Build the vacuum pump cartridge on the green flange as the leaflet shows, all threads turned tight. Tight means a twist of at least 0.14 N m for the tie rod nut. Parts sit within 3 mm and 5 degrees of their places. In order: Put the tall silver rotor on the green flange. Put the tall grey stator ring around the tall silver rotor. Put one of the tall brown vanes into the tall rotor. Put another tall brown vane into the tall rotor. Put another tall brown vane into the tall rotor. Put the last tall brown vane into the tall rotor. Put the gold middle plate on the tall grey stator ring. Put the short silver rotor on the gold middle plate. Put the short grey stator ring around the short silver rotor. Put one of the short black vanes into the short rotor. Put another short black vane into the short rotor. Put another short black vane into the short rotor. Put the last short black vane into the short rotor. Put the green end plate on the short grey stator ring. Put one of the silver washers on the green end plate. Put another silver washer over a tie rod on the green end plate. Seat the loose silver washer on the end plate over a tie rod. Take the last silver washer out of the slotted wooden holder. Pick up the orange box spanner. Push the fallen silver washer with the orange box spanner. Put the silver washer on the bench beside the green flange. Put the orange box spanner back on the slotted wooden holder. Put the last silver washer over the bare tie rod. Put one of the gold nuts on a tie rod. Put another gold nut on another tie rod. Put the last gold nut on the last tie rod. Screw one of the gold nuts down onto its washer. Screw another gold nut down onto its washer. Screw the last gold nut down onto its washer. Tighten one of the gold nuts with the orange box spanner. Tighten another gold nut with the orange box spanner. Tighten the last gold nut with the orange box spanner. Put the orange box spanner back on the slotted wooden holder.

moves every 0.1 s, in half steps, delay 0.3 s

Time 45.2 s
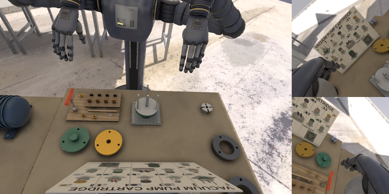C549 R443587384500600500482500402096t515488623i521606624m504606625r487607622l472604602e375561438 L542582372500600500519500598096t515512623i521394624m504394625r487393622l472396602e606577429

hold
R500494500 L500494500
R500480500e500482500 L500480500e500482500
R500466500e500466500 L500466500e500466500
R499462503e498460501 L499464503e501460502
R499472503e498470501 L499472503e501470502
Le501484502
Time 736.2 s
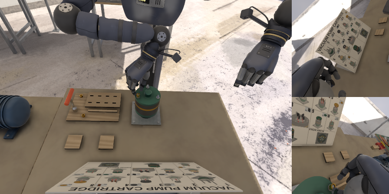C549 R501617364498600497428497431009t515530624i515564625m506544573r490541565l478539558e442559388 L584586347499600500562501578015t517474606i517432608m507456574r490460566l479461559e649525427

R425518524502470499500l500500501e413472528
R412522531502466499500e397478544
R404522534500464500500e385486561
R401524536500462500500
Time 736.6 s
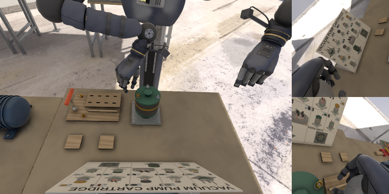C549 R486620368499600497443497418009t515530624i515564625m506544574r490541566l478539559e427551391 L584586346499600500562501578015t517474606i517432608m507456574r490460566l479461559e649525427

R401524536500460500500
R401524536500460500500
R401524536500462500500e394490635
R400524534500462500500e404506662
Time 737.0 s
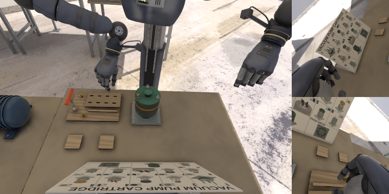C549 R467625375499600497466497406009t515530624i515564625m506544574r490541566l479539560e401547407 L584586347499600500562501578015t517474606i517432608m507456574r490460566l479461559e649525427

R399526537500460500500e423508675
R398526535500460500500e448496666
R410532532500464500500e472492630
R428546525500472500500e488500586
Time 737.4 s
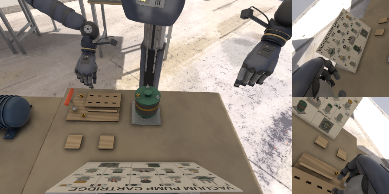C549 R446630383500600497496497400009t515530624i515564625m506544574r490541566l479539560e381547441 L584586347499600500562501578015t517474606i517432608m507456574r490460566l479461559e649525427

R452558515500482500500
R479560505
R496554501500498500500
R502540499
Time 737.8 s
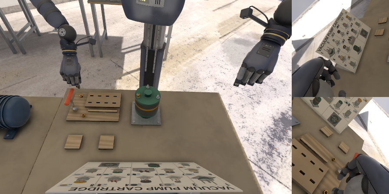C549 R429642389500600497518497402009t515530624i515564625m506544574r490541566l479539560e377547460 L584586347499600499562501578015t517474606i517432608m507456574r490460566l479461559e649525427

R502524499
hold
hold
hold
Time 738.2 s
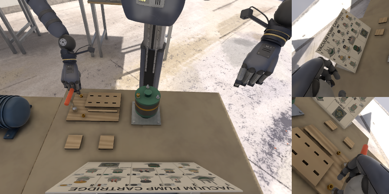C549 R429649388500600497518497402009t515530624i515564625m506544574r490541566l479539560e378551457 L584586347499600500562501578015t517474606i517432608m507456574r490460566l479461559e649525427

R500500500
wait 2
R500516500
R500532500
R499534498
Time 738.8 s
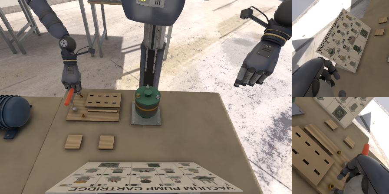C549 R429650388500600497518497402009t515530624i515564625m506544574r490541566l479539560e378552457 L584586347499600499562501578015t517474606i517432608m507456574r490460566l479461559e649525427

R502528499
R500516500
R500504500500498500500
hold
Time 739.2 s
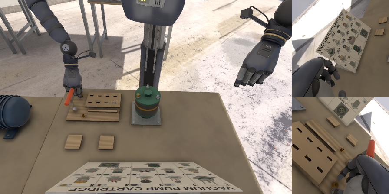C549 R429656388500600497518497402009t515530624i515564625m506544574r490541566l479539560e379556455 L584586346499600500562501578015t517474606i517432608m507456574r490460566l479461559e649525427

hold
Rt500504500i501496500
Rt500505500i501495500
Rt500505500
Rt499505500i500495500
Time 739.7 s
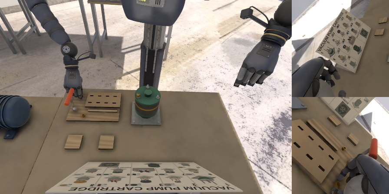C549 R429657388500600497519497402009t515530624i515564625m506544574r490541566l479539560e379556454 L584586347499600499562501578015t517474606i517432608m507456574r490460566l479461559e649525427

Rt500501500i500499500
Rt501507497i501493497m500500499r500500499l500500499
Rt502513495i502487495m500500497r500500497l501500497
Rt502517494i503484494
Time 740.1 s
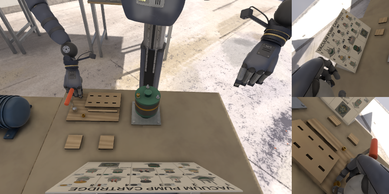C549 R429657388500600497519497402002t515534625i516559626m506544574r490541566l479539560e379556454 L584586347499600499562501578015t517474606i517432608m507456574r490460566l479461559e649525427

R500498500m500500497r500500497l501501497
R500484500m500500497r500500497l501501497
R500468500m500500497
R500450500m500500497r500500497l500500498
